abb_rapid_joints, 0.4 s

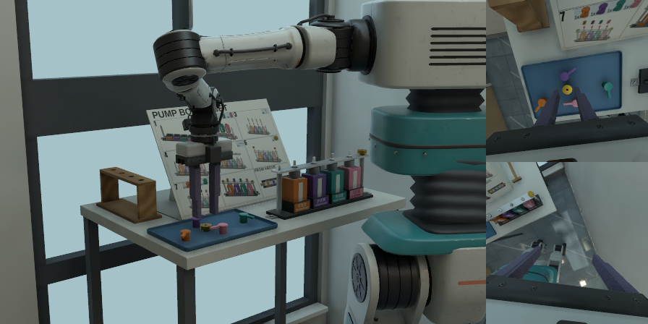R joints 150 47 -111 115 -45 97 -117, 315 -199 421, 0 0 -100, 0 -100 0, 128. L joints 95 111 -120 123 -106 71 48, 232 480 53, 0 0 -100, 53 -85 0, 38. Torso joints 392. Base. Camera -1168 563 465, 97 -12 -21, -12 -99 0
T_ROB_R: MoveAbsJ [149.6,47.3,-110.7,114.9,-44.7,97.4,-116.7], vmax, fine, tool0;
T_ROB_R: g_MoveTo 128.0;
T_ROB_L: MoveAbsJ [95.3,110.7,-120.0,123.1,-105.9,70.6,47.5], vmax, fine, tool0;
T_ROB_L: g_MoveTo 37.9;
Set_torso [392.4];
Set_base [0.0,0.0,0.0];

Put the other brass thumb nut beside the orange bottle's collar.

T_ROB_L: MoveAbsJ [93.9,108.5,-123.5,121.3,-107.7,65.8,48.9], vmax, fine, tool0;
